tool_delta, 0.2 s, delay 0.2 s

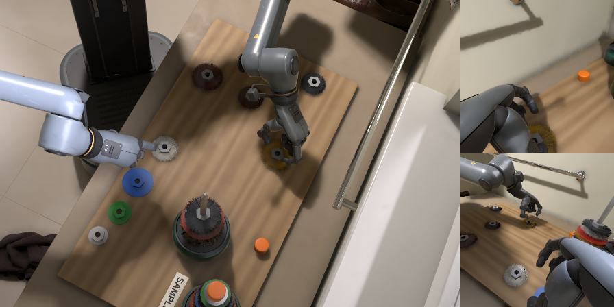R -137 1333 562, 7 92 39, 95 5 -30, 29, tips 17 15 108, 27 78 109, 6 44 75, -13 40 66. L 201 1400 583, -31 91 -28, -75 -5 66, 29, tips 17 -15 108, 27 -77 109, 6 -44 75, -13 -40 66. Base. Camera 1463, 6 92 38, 100 -7 0

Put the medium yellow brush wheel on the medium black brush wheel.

R500500500500500500501t500500500i500500500m500500499r500500499 L475499522500499499499t500500500i500500500m500500500r500500500 B500500500
